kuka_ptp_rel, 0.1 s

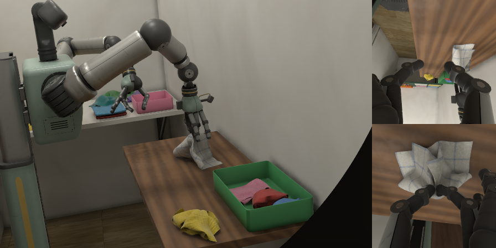R joints 121 15 -123 98 -62 27 -110, 536 -74 118, -1 1 -100, 18 -98 -1, 0, tips 0 -7 145, 23 78 145, 0 11 146, -23 78 145. L joints 134 76 -122 135 -57 31 -21, 383 191 185, 0 -57 -82, 100 -1 0, 34, tips 0 27 145, 23 -102 129, 0 -25 147, -23 -101 131. Torso joints 648. Base. Camera -3 -1859 686, 27 92 -27, 95 -30 -9

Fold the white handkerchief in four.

R: PTP_REL {A1 0.96, A2 0.26, A3 0.39, A4 0.14, A5 -0.66, A6 0.90, A7 -0.21}
L: GRIP(33.6)
